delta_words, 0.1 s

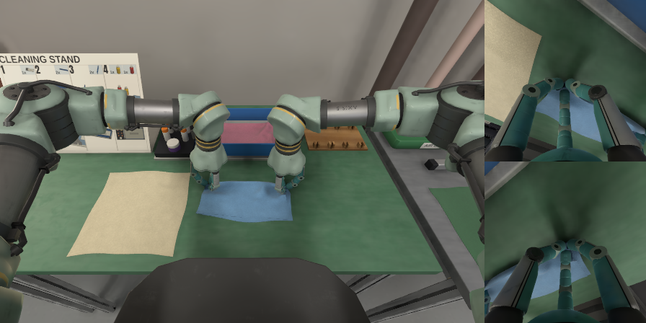R 121 520 372, 9 100 -3, 49 -7 -87, 6, tips 0 -8 149, 11 6 148, -10 7 148. L -95 520 383, -9 100 -3, 50 7 86, 7, tips 0 9 148, 11 -6 147, -11 -8 147. Base. Head 0 48. Camera 537, 0 75 67, 100 0 0

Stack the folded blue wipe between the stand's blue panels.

R down 1 near 1 tipnear 1 close 6t500501499i492496498m506496499 L down 1 near 1 tipaway 0 close 7t500498498i494503499m504504499 B500500500 E500500
